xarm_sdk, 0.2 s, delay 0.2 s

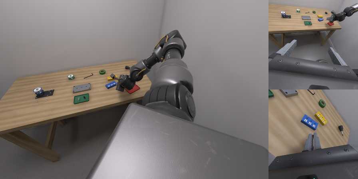R 447 -605 89, 65 -45 -61, 4 -79 62, 5. L 425 64 318, 25 -80 -55, -95 -31 1, 110. Camera 82 -76 626, 29 -67 -69, -92 -39 0
right.set_servo_cartesian([446.8, -605.1, 88.6, 134.9, -29.3, 29.1])
right.set_gripper_position(39)
left.set_servo_cartesian([425.0, 63.8, 318.0, 179.0, -56.9, -71.1])
left.set_gripper_position(850)

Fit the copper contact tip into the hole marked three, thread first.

right.set_servo_cartesian([444.9, -622.9, 84.0, 135.1, -45.9, 21.4])
right.set_gripper_position(0)
left.set_servo_cartesian([425.4, 64.2, 317.8, 179.0, -56.9, -71.1])
